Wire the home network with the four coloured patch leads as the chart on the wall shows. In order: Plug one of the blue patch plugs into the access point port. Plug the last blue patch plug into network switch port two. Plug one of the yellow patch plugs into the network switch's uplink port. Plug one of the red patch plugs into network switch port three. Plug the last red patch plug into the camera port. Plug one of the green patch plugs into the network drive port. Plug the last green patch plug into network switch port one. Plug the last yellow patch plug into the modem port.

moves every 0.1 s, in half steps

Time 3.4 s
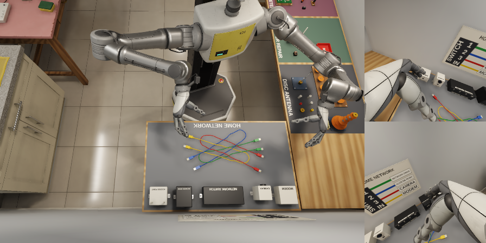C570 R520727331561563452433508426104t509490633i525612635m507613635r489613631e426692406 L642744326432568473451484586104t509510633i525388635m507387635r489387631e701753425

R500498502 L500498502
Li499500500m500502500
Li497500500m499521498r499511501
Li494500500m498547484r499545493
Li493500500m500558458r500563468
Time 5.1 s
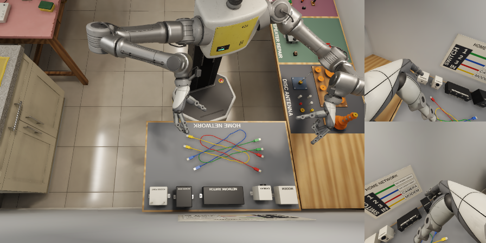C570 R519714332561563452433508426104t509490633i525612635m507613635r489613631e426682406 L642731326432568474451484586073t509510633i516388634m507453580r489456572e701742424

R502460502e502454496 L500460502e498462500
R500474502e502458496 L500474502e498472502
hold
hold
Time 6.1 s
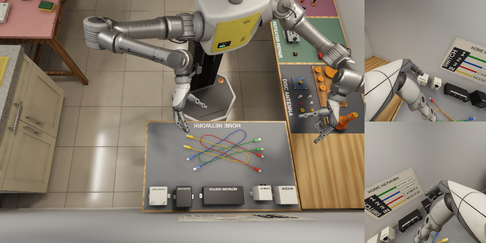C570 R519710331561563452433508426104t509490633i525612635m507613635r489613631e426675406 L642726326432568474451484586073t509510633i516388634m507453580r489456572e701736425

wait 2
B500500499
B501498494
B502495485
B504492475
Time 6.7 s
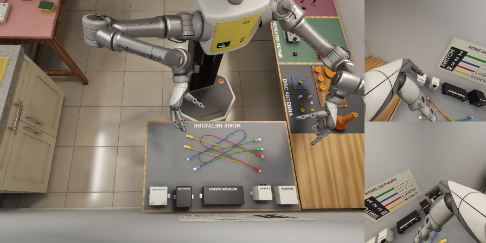C570 R515710332559563450431508428104t509490633i525612635m507613635r489613631e424675408 L637726323431568475453484587073t509510633i516388634m507453580r489456572e699736421

B505490467
B506487459
B507485450
B508483443
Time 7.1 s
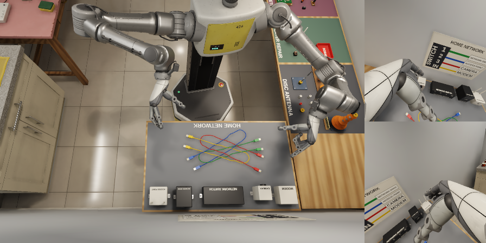C570 R492710335552563443422508438104t509490633i525612635m507613635r489613631e413675420 L611727309428568485465484592073t509510633i516388634m507453580r489456572e687736401

B508481437
B509478431
B510477426
B510476422
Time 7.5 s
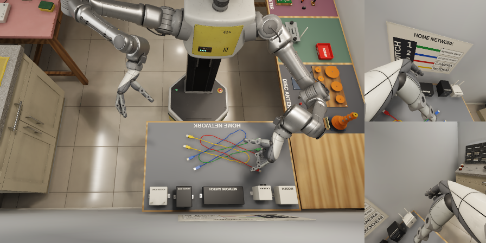C570 R456710345539563433411508455104t509490633i525612635m507613635r489613631e397675445 L568726296427568500485484598073t509510633i516388634m507453580r489456572e663736371

B510475419
B510474417
B511474417
B511474417
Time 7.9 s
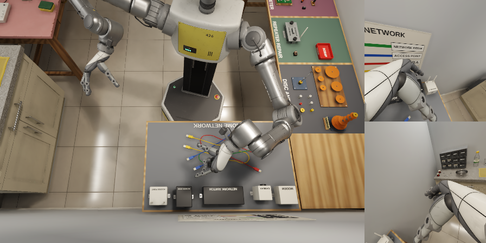C570 R418710367522563425403508478104t509490633i525612635m507613635r489613631e386675478 L515726292429568518509484598073t509510633i516388634m507453580r489456572e625736342

B511475417
B510475419
B510476423
B509478428
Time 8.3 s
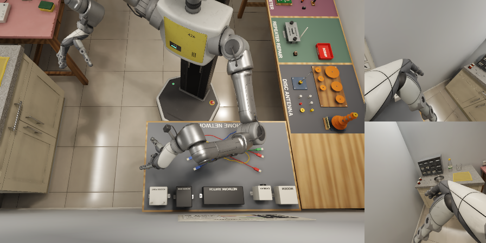C570 R388710397504563422400508502104t509490633i525612635m507613635r489613631e382675512 L464726301435568534532484593073t509510633i516388634m507453580r489456572e583736323

B509480433
B508481438
B508483445
B506485452
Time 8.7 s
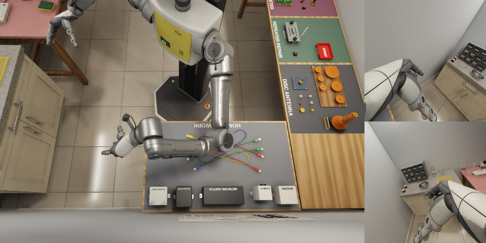C570 R370710423490563423402508519104t509490633i525612635m507613635r489613631e385675538 L429726315442568545548484586073t509510633i516388634m507453580r489456572e548736316

B506488460
B504490469
B503493478
B502496486
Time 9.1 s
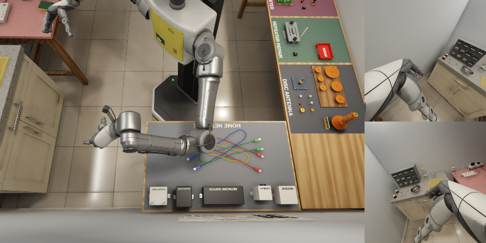C570 R364710436484563424404508527104t509490633i525612635m507613635r489613631e389675552 L412726324446568550555484582073t509510633i516388634m507453580r489456572e529736315

hold
hold
hold
hold
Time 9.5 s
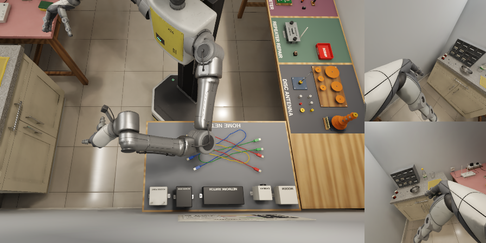C570 R364710437483563424404508528104t509490633i525612635m507613635r489613631e389675553 L412726324446568550555484582073t509510633i516388634m507453580r489456572e527736315

hold
hold
hold
R504498500
hold
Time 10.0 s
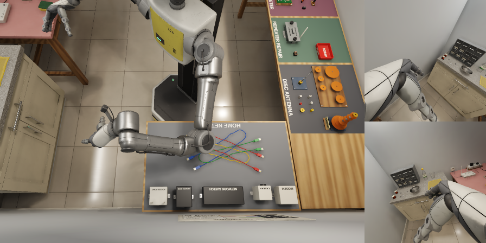C570 R364710437483563424404508528104t509490633i525612635m507613635r489613631e389675553 L412726324446568550555484582073t509510633i516388634m507453580r489456572e527736315

hold
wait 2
E508501
E529504
E560508
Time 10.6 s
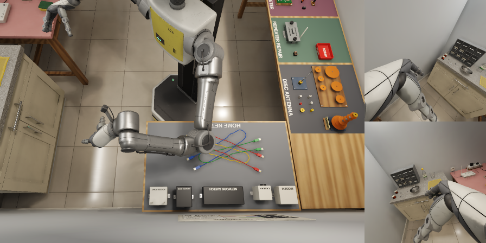C570 R364710437483563424404508528104t509490633i525612635m507613635r489613631e389675553 L412726324446568550555484582073t509510633i516388634m507453580r489456572e527736315

E594512
E622516
E642519
E651520
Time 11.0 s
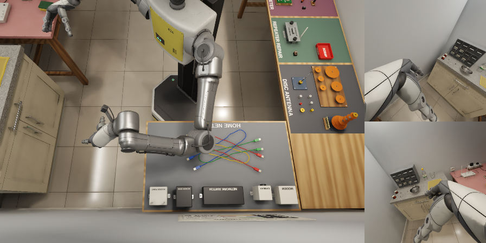C570 R364710437483563424404508528104t509490633i525612635m507613635r489613631e389675553 L412726324446568550555484582073t509510633i516388634m507453580r489456572e527736315

E649520
E635518
E611515
E578511
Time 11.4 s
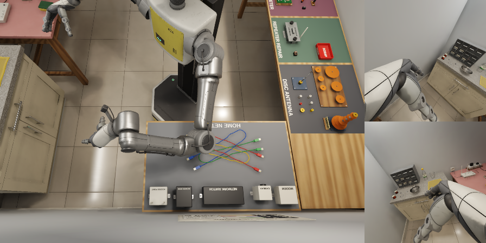C570 R364710437483563424404508528104t509490633i525612635m507613635r489613631e389675553 L412726324446568550555484582073t509510633i516388634m507453580r489456572e527736315

hold
hold
hold
hold
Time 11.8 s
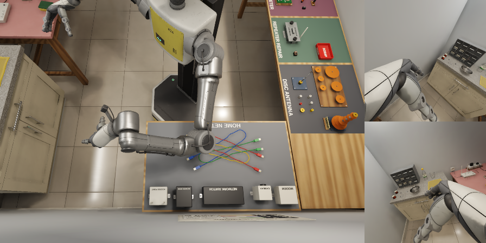C570 R364710437483563424404508528104t509490633i525612635m507613635r489613631e389675553 L412726324446568550555484582073t509510633i516388634m507453580r489456572e527736315

hold
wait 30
L501496506504500503500
L500494514511498506500e504504501
L499490522519498509500e506506501
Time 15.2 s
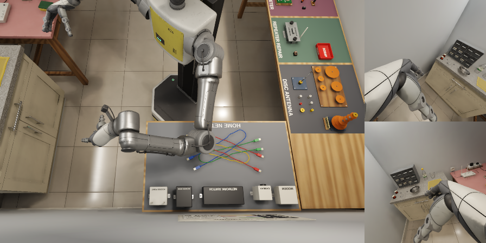C570 R364710437483563424404508528104t509490633i525612635m507613635r489613631e389675553 L411726326444564553555481581073t509510633i516388634m507453580r489456572e527736315

L498484530526496514500e508510503
L496478540536496518500e507516505
L495470548545496521500e511518506
L494462552553494524500e516518504
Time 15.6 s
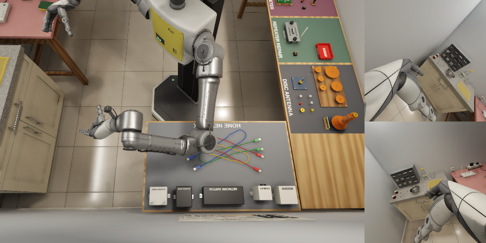C570 R364710437483563424404508528104t509490633i525612635m507613635r489613631e389675553 L409720336435539566556466575073t509510633i516388634m507453580r489456572e529739315

L496450554563492528500e513520506
L502440555575494527500e513524508
L506432552585496527500e513526510
L514426543595498526500e514530512
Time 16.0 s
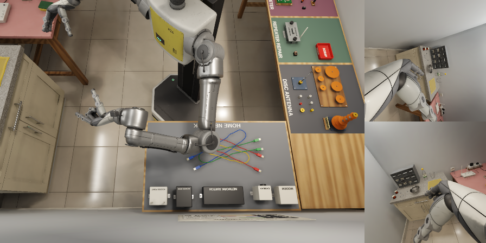C570 R364710437483563424404508528104t509490633i525612635m507613635r489613631e389675553 L409704347429486569562441551073t509510633i516388634m507453580r489456572e533742317

L521424534606500524500e516532513
L530424519614502521500e518532513
L536428501625506519500e520532515
L541436484631512516500e520536517
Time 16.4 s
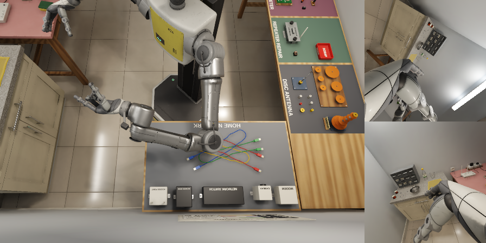C570 R364710437483563424404508528104t509490633i525612635m507613635r489613631e389675553 L415686348436430532571430491073t509510633i516388634m507453580r489456572e537747319

L543448468637516515500e519538519
L543466454644520513500
L541484443645522516500
L540504437647522518500e513542524
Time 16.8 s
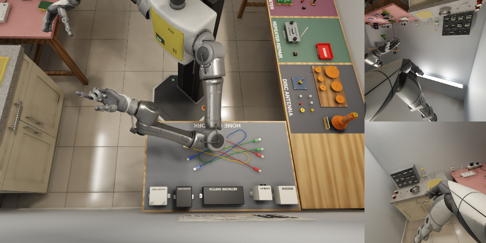C570 R364710437483563424404508528104t509490633i525612635m507613635r489613631e389675553 L424681334442429460569483430074t509510633i516388634m507453580r489456572e543753322

L536524433647522520500e513538522
L536546435646522524500e513538524
L534564438645518528500e513538524
L535580445641514531500e513532524
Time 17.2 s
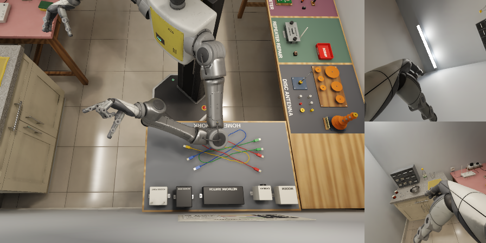C570 R364710437483563424404508528104t509490633i525612635m507613635r489613631e389675553 L431694318439488421553567449074t509510633i516388634m507453580r489456572e547759326

L533594454637508533500e515530522
L536604465630500534500e515528520
L538610473625494533500e513522520
L541612484617486532500e513522518
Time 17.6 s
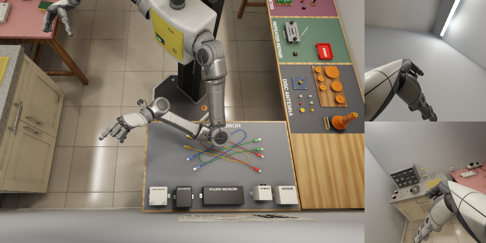C570 R364710437483563424404508528104t509490633i525612635m507613635r489613631e389675553 L438719312434543438532590529074t509510633i516388634m507453580r489456572e551765330

L544610492609478528500e509520518
L546606501597472525500e508518515
L549602507586468521500e510516514
L551594512576466517500e508514513
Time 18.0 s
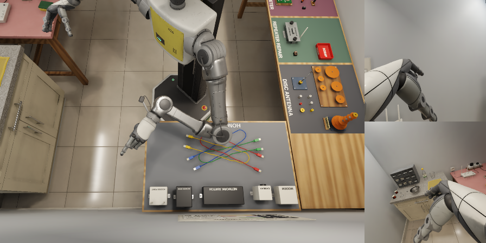C570 R364710437483563424404508528104t509490633i525612635m507613635r489613631e389675553 L447742313433565463506553584074t509510633i516388634m507453580r489456572e555769334

L550584516567464514500e506510511
L550574518557464509500e505508509
L550564520548466505500e505508509
L544554519538470504500e503508507
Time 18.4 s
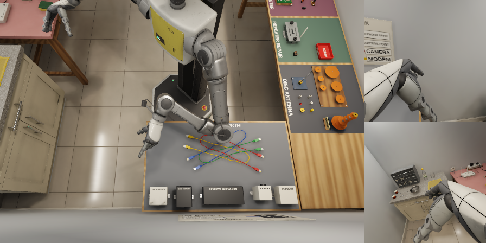C570 R364710437483563424404508528104t509490633i525612635m507613635r489613631e389674553 L457758317435572474480516597074t509510633i516388634m507453580r489456572e557771337

L538544516530474502500e501506504
L532534513524478502500e499504504
L525522510516484498500e500502502
L517512507510490500500e498502502
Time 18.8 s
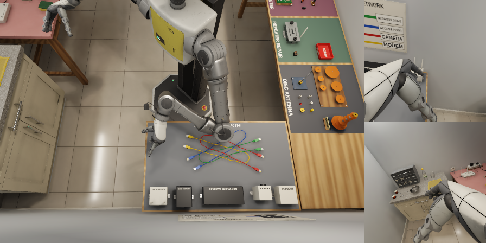C570 R364710437483563424404508528104t509490633i525612635m507613635r489613631e389674553 L463764320438575477466501594074t509510633i516388634m507453580r489456572e559772338

L510506503e496500501
L504502503502498498500e496500499
Le496498497
hold
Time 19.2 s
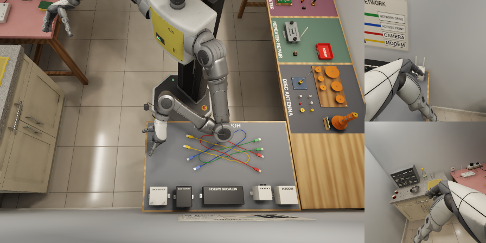C570 R364710437483563424404508528104t509490633i525612635m507613635r489613631e389674553 L464765320439576477465500594074t509510633i516388634m507453580r489456572e558773338

hold
hold
hold
L504496501
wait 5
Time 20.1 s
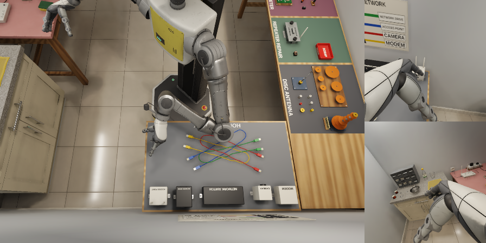C570 R364710437483563424404508528104t509490633i525612635m507613635r489613631e389674553 L464765320439576477465500594074t509510633i516388634m507453580r489456572e558772338

L514506500t501496501i500506501e509522524
L526516500t501492501i500510501e518548553
L547528499500500502500t502490501i500512501e530578599
L565540496t502489500i500511500e535596645
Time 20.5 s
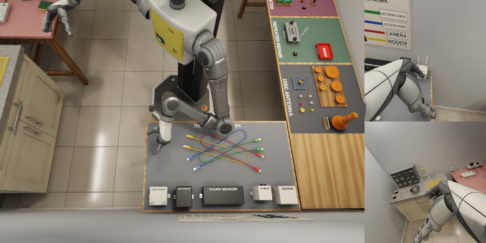C570 R364710437483563424404508528104t509490633i525612635m507613635r489613631e389674553 L471769320438575478465499594058t510501634i516399635m507453580r489456572e562782349

L588556493t502491499i500510497e534602691
L602566491t502491497i500510494e542580705
L613572491t502491494i500510491e575532673
L613572491t502490491i500510491
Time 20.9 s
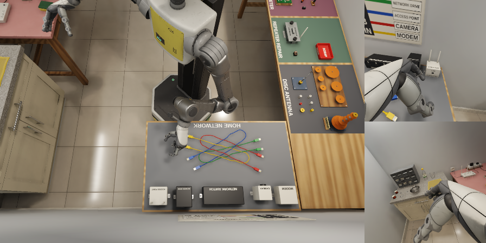C570 R364710437483563424404508528104t509490633i525612635m507613635r489613631e389675553 L492783318438575478466499594038t513488630i516414628m507453580r489456572e573796387

L613572491t502490491i500510494
L611572490t502490494i501510497
L606574492t502491497i501508499
L600578493e571452581
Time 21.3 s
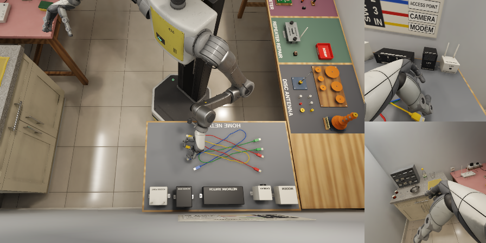C570 R364710437483563424404508528104t509490633i525612635m507613635r489613631e389674553 L514799316438575478465499594021t515476622i517425623m507453580r489456572e595788408

L586572495t500496500e551460564
L567562496t500496500e529474549
L545544497t499502500i500504500r500500499e513486532
L525526498t500493497i502512496m500500497r500500497
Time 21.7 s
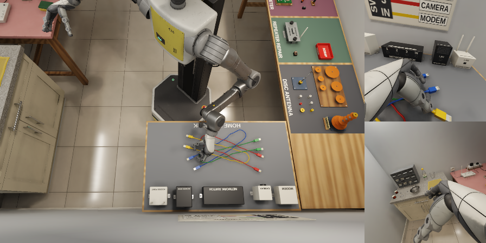C570 R364710437483563424404508528104t509490633i525612635m507613635r489613631e389674553 L527810315438575477465500594017t516474622i518428623m507453580r489456571e603781419

L512512500t500499500i500501500m500499500r501500500
L506506499t501491499i501504499m500500499r500500499
Lt500501501i499494502m500500502r500500501
L502500500i499496501r500500501
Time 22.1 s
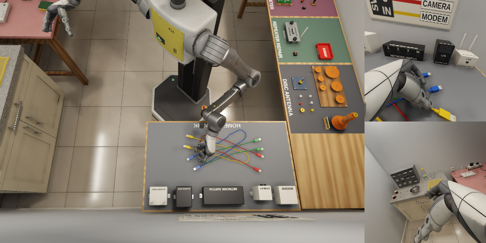C570 R364710437483563424404508528104t509490633i525612635m507613635r489613631e389674553 L528812314438575477465500594011t517469622i518430623m507453580r489456570e604781420

hold
hold
hold
L496500497
L491504493500498500500
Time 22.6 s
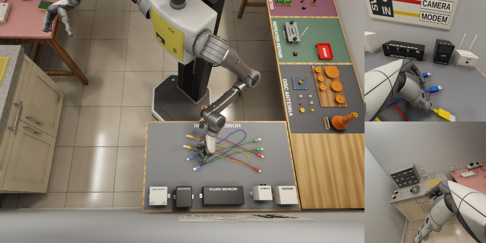C570 R364710437483563424404508528104t509490633i525612635m507613635r489613631e389674553 L527812314438575477465500594015t516471622i518427623m507453580r489457572e603781420

L482508485498496500500
L477512478498494500500
L475516478
L476520482500496500500
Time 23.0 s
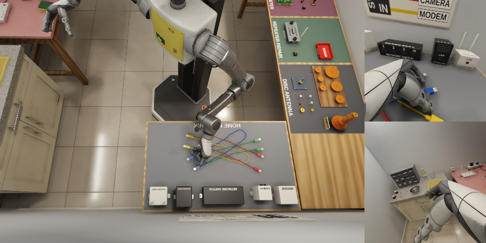C570 R364710437483563424404508528104t509490633i525612635m507613635r489613631e389674553 L522815310439575475462500592015t516471622i518427623m507453580r489457572e596787417

L485520490
L493516495
L500514498
L502514500e502500498
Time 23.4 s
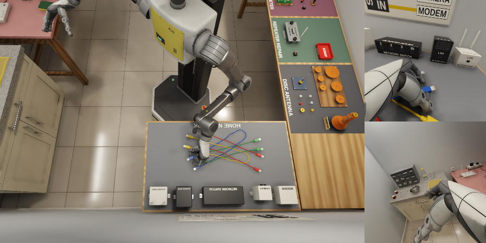C570 R364710437483563424404508528104t509490633i525612635m507613635r489613631e389674553 L520818309439575474461501592015t516471621i518427623m507453580r489457571e593789416

L502518500t500500501e502500498
L502520500e498502502
L502522500e495502505
Le495502505
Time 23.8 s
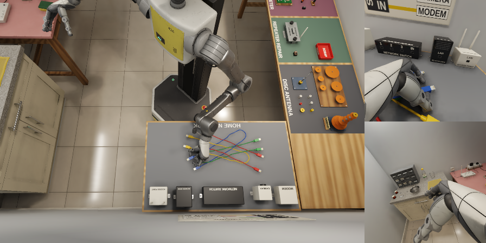C570 R364710437483563424404508528104t509490633i525612635m507613635r489613631e389674553 L520818309439575473461501592014t516471621i518427623m507453580r489456572e593789416

Lt500501502
L502522498502500500500
Li500501501r500500499
L502520500t500502503
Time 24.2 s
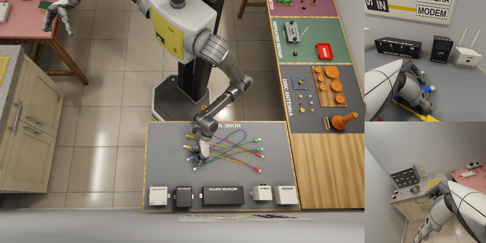C570 R364710437483563424404508528104t509490633i525612635m507613635r489613631e389674553 L520818309440575474461501592014t516471621i518427623m507453580r489456572e594789415

L504508503500498500500
L505496505500496500500t500500502i500502500
L505496507t500497501i500505500
L505498507t501494500i501506500
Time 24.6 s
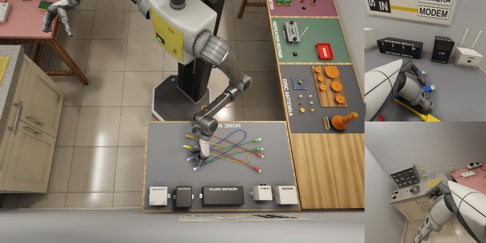C570 R364710436483563424404508528104t509490633i525612635m507613635r489613631e389674553 L521817309440576473459500591011t516469623i518430624m507453580r489456571e593789417

L505498507t501493499i501505500
Lt501493499i501506499
Lt501494500i500506500
Lt500499500i500501500
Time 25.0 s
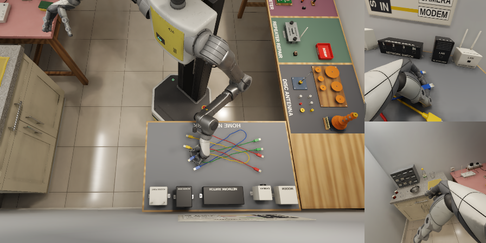C570 R364710437483563424404508528104t509490633i525612635m507613635r489613631e389674553 L521817310440575473459501591002t517463623i518435625m507453580r489456571e593789418

Lt501494498i501505498m500500499
L502500500t501489496i502511495m500500497r500500497
Lt501486495i502514494m500500496
Lt501487495r500500497
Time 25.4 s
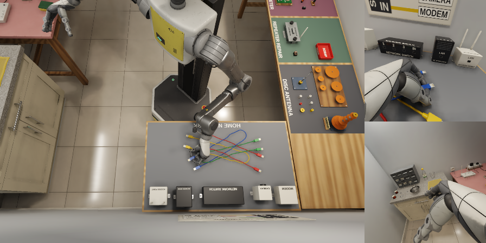C570 R364710437483563424404508528104t509490633i525612635m507613635r489613631e389674553 L521817310440575473459501591001t518461622i519436624m507453577r489456568e593789418

Lt501487495m500500497r500500497
Lt501487495m500500497r500500497
Lt501487495m500500497r500500497
Lt501487495m500500497r500499497
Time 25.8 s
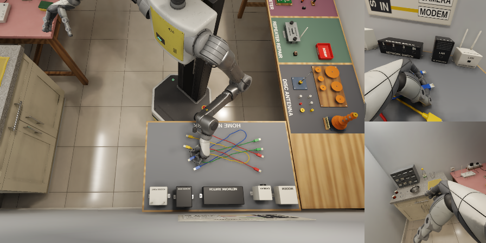C570 R364710437483563424404508528104t509490633i525612635m507613635r489613631e389674553 L521817310440575473459501591001t518461622i519436624m507453573r489456565e593789418

L502496500t501487495m500500497r500499497
L498486500500498500500t501487495m500500497r500499497
L494472499500494500500t501487495m500500497
L482450495500482500500t501487495m500499497r500499498
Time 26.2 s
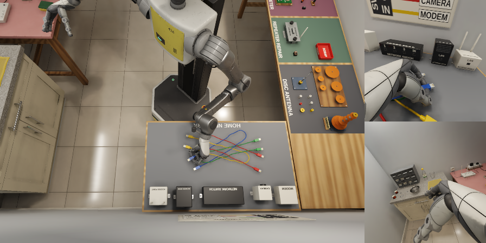C570 R364710437483563424404508528104t509490633i525612635m507613635r489613631e389674553 L520813310441576471456501590001t518461622i519436624m507453570r489455561e592790417

L467432491500472500500t501487495
L442434485500460500500t501487495r500498499e379558456
L420446478502450500500t501487495m500499499e359556426
L407466472502444500500t501487495e354542405
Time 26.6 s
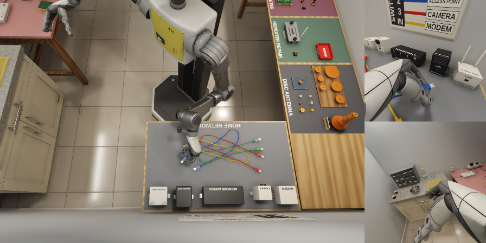C570 R364710437483563424404508528104t509490633i525612635m507613635r489613631e389674553 L508801305453575455431500572001t518461622i519436624m507451568r489453560e570800408

L401484469502442500500t501487495e365522391
L402494467500442502500t501487495e360508398
L402498465500442500500t501487495e340498419
L401508457502444500500t501487495e332484434
